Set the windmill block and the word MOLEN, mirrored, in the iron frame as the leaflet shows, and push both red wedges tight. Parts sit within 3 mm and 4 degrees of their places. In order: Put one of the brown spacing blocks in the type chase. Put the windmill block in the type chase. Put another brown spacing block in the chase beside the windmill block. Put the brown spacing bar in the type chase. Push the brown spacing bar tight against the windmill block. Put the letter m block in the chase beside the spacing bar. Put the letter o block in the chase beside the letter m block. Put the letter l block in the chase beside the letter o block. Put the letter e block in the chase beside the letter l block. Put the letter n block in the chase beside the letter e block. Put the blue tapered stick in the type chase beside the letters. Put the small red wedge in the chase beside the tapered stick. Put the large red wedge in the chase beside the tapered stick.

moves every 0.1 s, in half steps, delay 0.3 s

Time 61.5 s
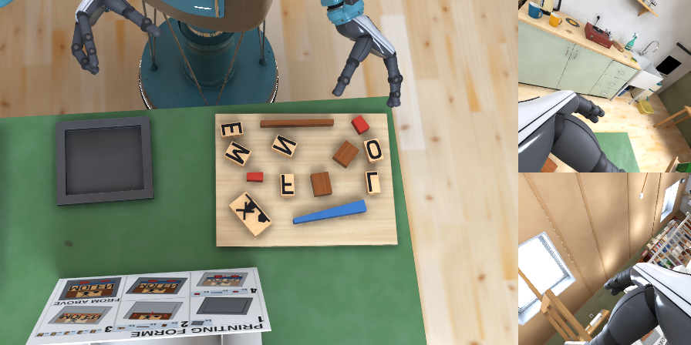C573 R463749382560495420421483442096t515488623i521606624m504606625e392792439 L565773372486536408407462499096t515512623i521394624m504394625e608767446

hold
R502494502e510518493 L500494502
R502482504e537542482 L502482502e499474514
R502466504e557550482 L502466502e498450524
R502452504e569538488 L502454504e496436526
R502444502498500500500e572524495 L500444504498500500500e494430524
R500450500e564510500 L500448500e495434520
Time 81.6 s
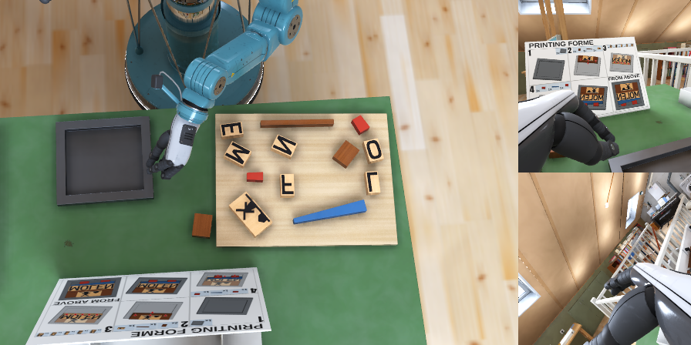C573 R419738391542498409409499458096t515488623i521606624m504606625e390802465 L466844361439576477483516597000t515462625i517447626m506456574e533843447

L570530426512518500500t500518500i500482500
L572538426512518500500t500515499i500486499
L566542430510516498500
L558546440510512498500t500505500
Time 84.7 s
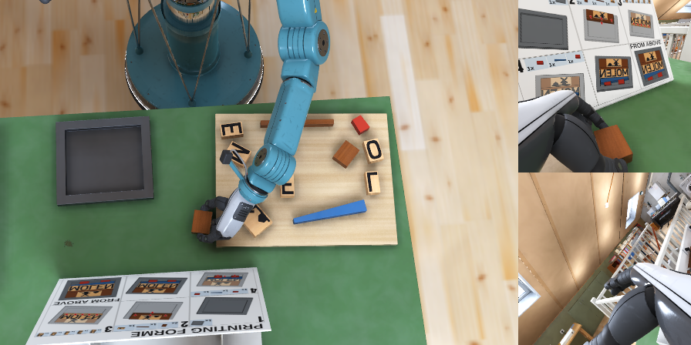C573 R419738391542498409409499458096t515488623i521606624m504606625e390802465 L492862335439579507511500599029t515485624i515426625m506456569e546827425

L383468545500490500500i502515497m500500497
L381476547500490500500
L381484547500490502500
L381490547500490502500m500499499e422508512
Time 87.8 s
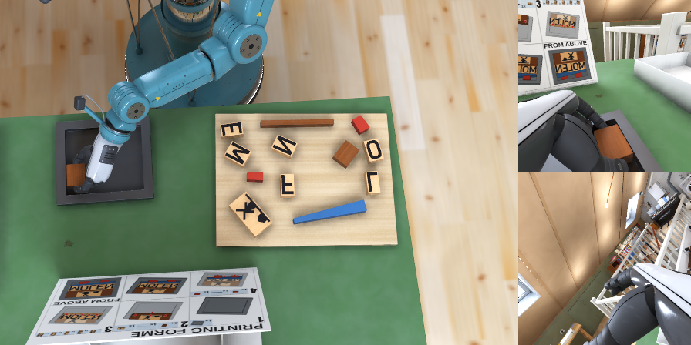C573 R419738391542498409409499458096t515488623i521606624m504606625e390802465 L424866362439579494491500600032t516487624i515425626m506455563e512832431

L500476504t500506500i500492500m500501504
L500460502t500503500i500493500m500502507
L500468500t499500500m500502507
Li500499500m500500506
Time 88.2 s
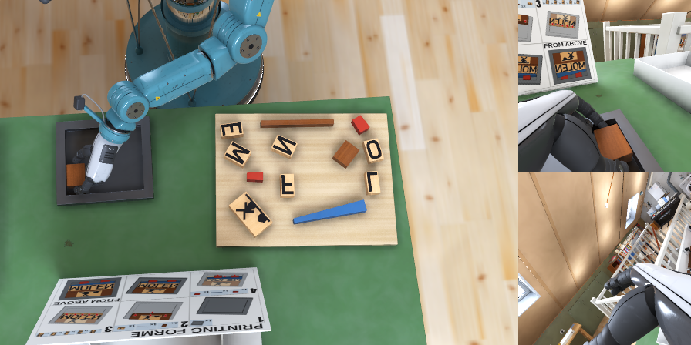C573 R419738391542498409409499458096t515488623i521606624m504606625e390802465 L424865362439579494491500600035t516489624i515422625m506455563e512832431

L500498500t500499500m500499504
Lm500499503
L504494498502500500500t500503500i500497500
L522472491506508496500i500496500m500500501e523484475
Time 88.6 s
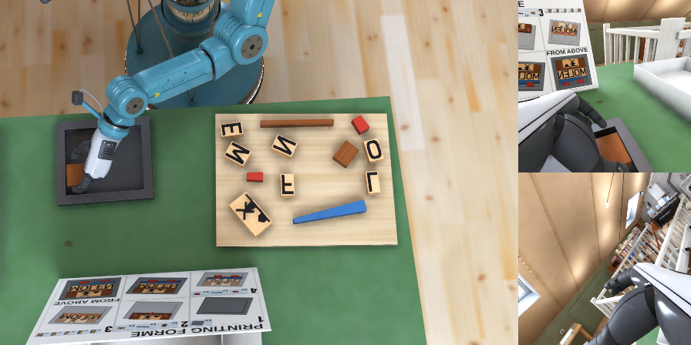C573 R419738391542498409409499458096t515488623i521606624m504606625e390802465 L424860362439579494491500600039t515491624i515416625m506457572e512832430

L546450485510516494500t500503500
L577448478512526492500
L603458473510534492500
L617468469502538492500
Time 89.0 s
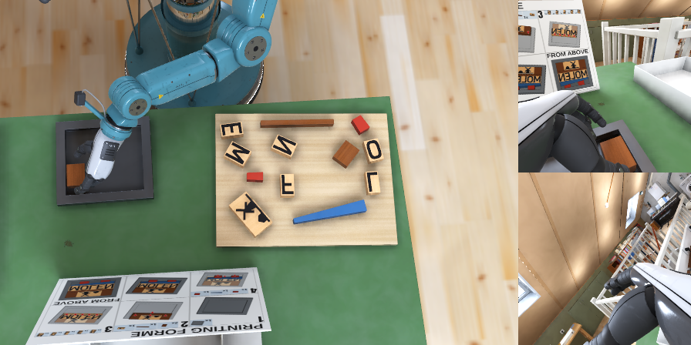C573 R418738391542498409409499458096t515488623i521606624m504606625e390802465 L427856361440580498494498600043t515493624i515413626m506456574e514830428

L621476469494536494500
L621484471486534494500
L621488473480532495500
L623494473478530493500
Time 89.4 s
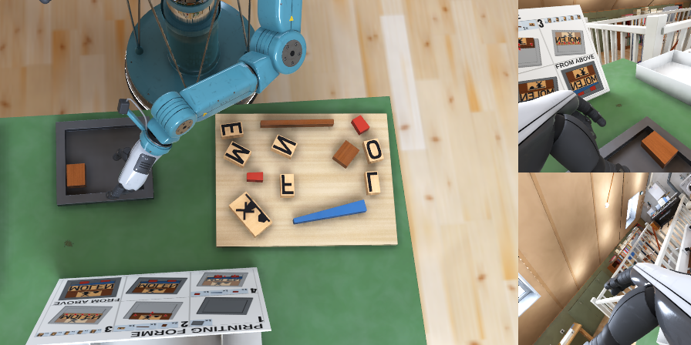C573 R419738391543498410410499457096t515488623i521606624m504606625e390802465 L449848356447584515518494598044t515494624i515412626m506456574e531824420

L623496473478530491500
L621500473476532489500
L619504473476532483500
L613510473477532473500
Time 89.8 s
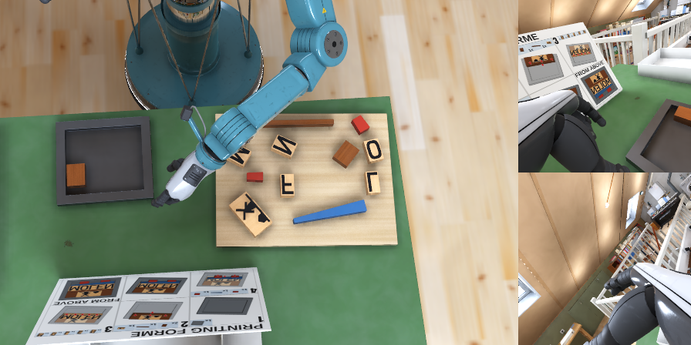C573 R419738391543498410410499457096t515488623i521606624m504606625e390802465 L476846351455588513540507591044t515494624i515412626m506456574e552819420

L607514475479532465500
L593520477483530460500
L578526482487524460500
L554538489491518468500
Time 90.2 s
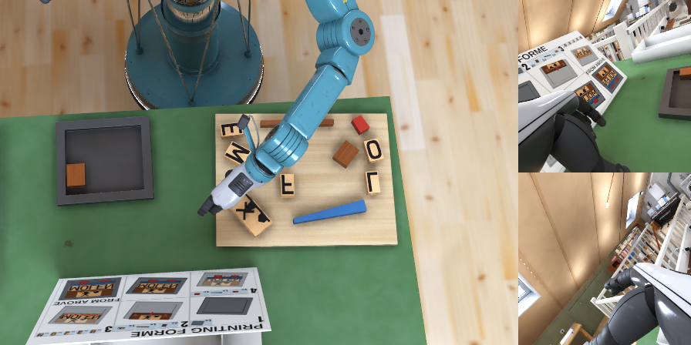C573 R419738391543498410409499457096t515488623i521606624m504606625e390802465 L501848345472596506562513578044t515494624i515412626m506456574e565812422

L534544491495512478500
L516530496
L506510498500502496500
L500500500
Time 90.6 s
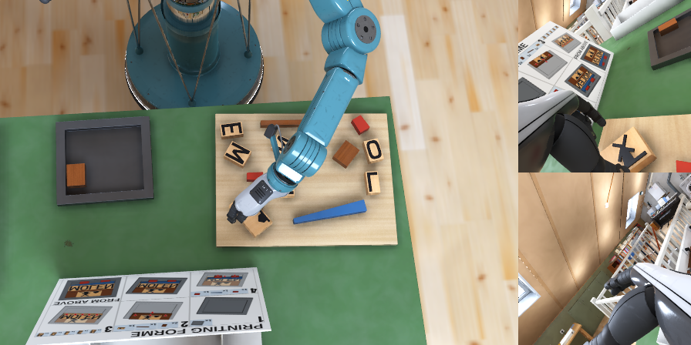C573 R419738391542498409409499458096t515488623i521606624m504606625e390802465 L517855341497600500576502565044t515494624i515412626m506456574e567808420

hold
hold
hold
L500502500t500495500i500504500
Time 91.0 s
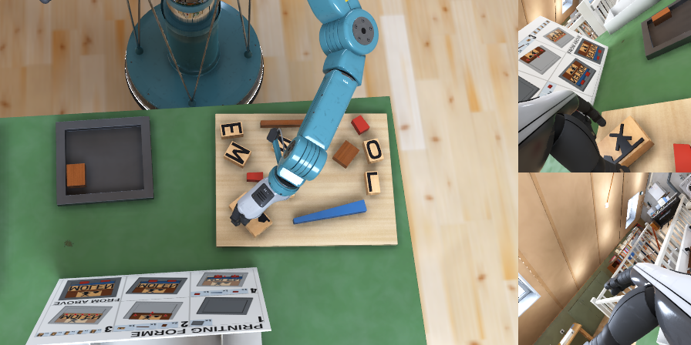C573 R419738391542498409409499458096t515488623i521606624m504606625e390802465 L519857341500600500577500564044t515494624i515412626m506456574e566808420

L500508500
L500522500t500495500i500504500
L500532500t500496500i500505500
L500528500t500496500i500505500
L500514500498500500500i500505500
